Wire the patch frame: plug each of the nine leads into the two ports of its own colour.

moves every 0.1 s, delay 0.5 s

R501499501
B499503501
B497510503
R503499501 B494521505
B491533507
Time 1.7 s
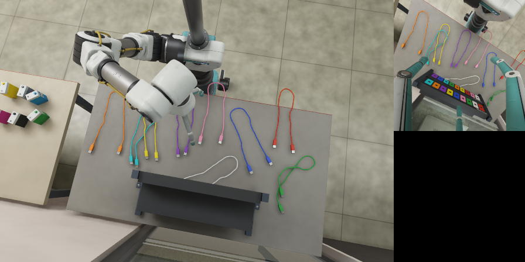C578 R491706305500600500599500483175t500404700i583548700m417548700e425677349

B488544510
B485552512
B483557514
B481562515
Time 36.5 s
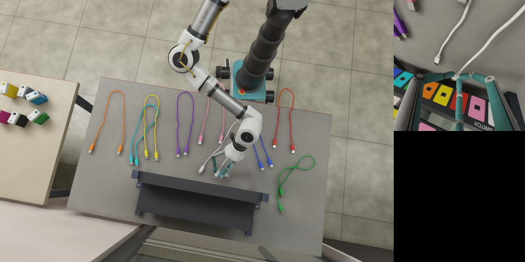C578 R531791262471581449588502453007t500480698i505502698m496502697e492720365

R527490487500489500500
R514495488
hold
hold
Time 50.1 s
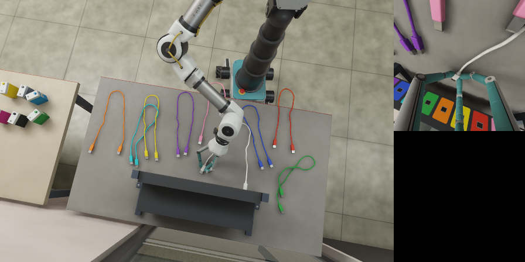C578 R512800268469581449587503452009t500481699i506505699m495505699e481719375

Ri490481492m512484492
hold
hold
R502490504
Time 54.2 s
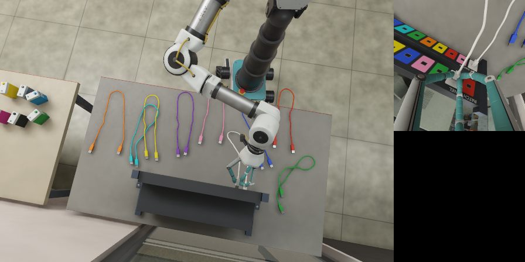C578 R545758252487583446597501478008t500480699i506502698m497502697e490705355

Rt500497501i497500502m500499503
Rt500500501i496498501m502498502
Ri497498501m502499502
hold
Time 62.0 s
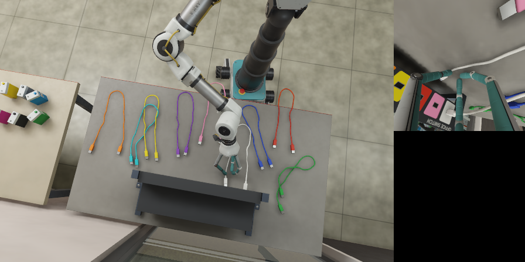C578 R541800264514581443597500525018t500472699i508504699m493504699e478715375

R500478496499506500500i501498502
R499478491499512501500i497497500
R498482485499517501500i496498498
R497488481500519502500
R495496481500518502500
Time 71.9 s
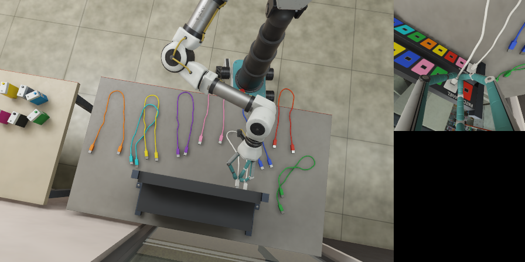C578 R544760257488581442598502483004t500487700i504503697m496506698e487710360

R501497499
R502497496
R501496492
R500496489
R498496486m505493497
R498497483m509489495
Rm511485493
Rm510481493
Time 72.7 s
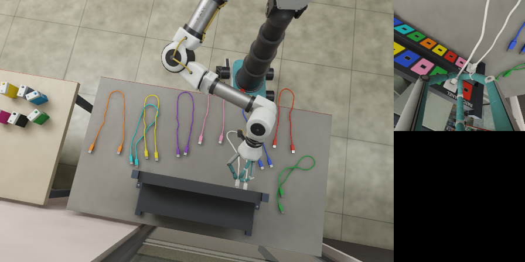C578 R545759256488581443598502483004t500486700i505502697m496505698e488710359

R500498493m509480492
R501498496
R501499499
R502499502
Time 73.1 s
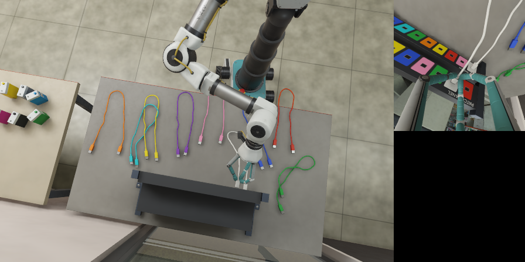C578 R544759254488582444598502482004t500488699i505503697m496506698e489709358

hold
hold
R501499501i496498499m507491497
Rm511487494
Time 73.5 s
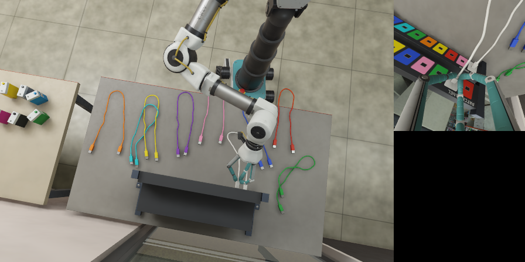C578 R544759254488581443598502482004t500487700i505503697m496505698e489709358

Rm512484493
Rm511482493
Rt500492499i503501502m506488495
Rt500494497m504490495
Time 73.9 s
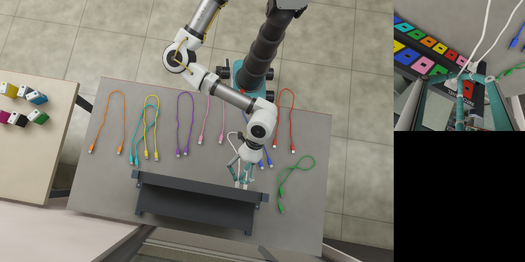C578 R544759255488581443598502482004t500487700i504502697m496505698e488710359

Rt500494497m501492496
Rt500492498i500501500m499498498
Rt500487501m496503501
Rt500488502m495508503
Rt500496502m495509504
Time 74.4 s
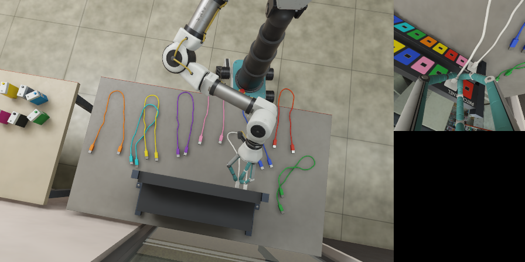C578 R545759255488581442598502483007t500483699i507503699m496503698e488710359

Rm497507503
Rt500503501m501498501
Rt500503501m502494500
Rt500502500m502494499
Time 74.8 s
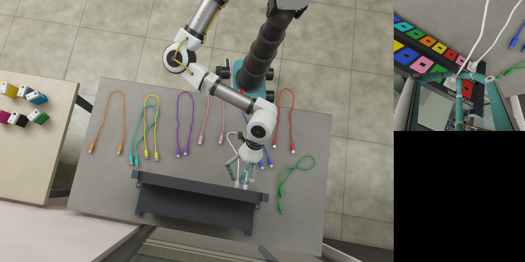C578 R545759255488581443598502483018t500470698i507504699m494504696e488710359

Rm501497500
hold
hold
R503490505m500498499
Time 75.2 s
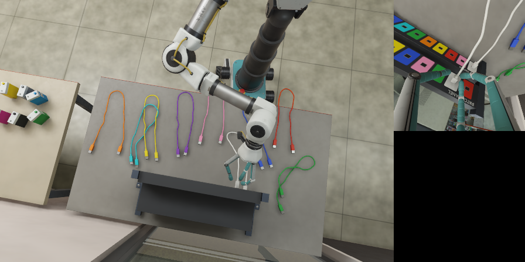C578 R544759255488581442598502483022t500469700i507504699m491509700e488710359

R503481511m501497499
R501476526
R496479541500501500500m500499500
R491490555500502501500m500501500
R488503561500503501500
R488520559
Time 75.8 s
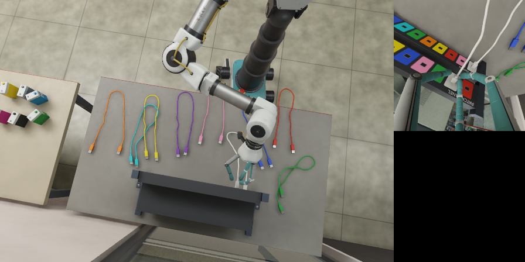C578 R545758255488581442598502483019t500471699i507504699m492505699e488709359

R489535553500503500500e476509537
R490546548
R491551544500503500500
R492553543
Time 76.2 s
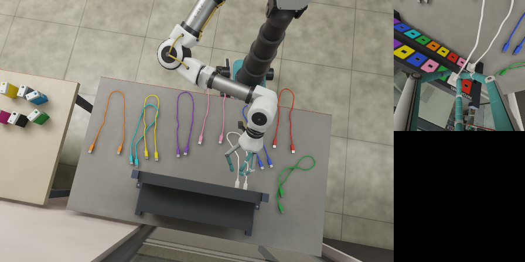C578 R543752268487581442598502482018t500471699i507504699m493504699e480709366

R492553542501503501500
R492553541
R492552538500502500500
R494545530500502500500
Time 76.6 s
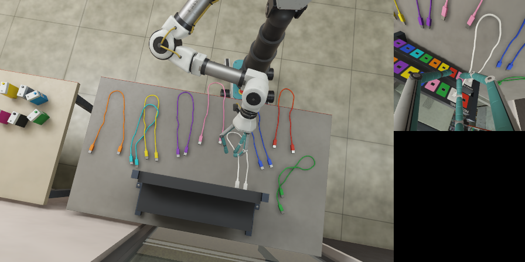C578 R539764285485581443598502479018t500471699i507504699m493504699e474713378

R496536521
R499522511
hold
R501503502
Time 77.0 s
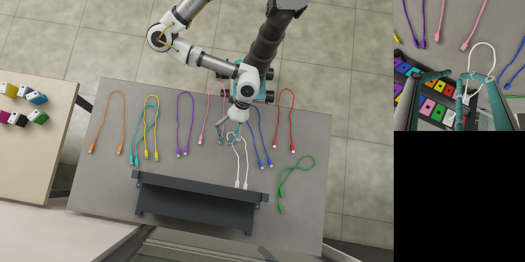C578 R536781298483581444597503476018t500471699i507504699m493504699e471718388

hold
hold
hold
R501506500
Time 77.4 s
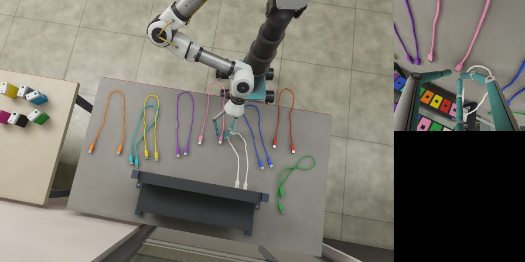C578 R534793304483581444597503474018t500471699i507504699m493504699e471720393

R501514500
R500519500
R499518501
R499511501
R500506502
